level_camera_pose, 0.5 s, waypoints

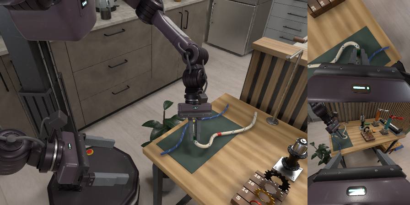R -88 419 334, 84 46 28, 37 -13 -92, 110. L 145 592 570, 2 85 -53, -100 -1 -5, 11. Camera 643, 0 61 79, 100 0 0
R478605333584546528537487408110 L536648392502585447400499495011

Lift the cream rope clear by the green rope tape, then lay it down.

L535656391502585447400500495000
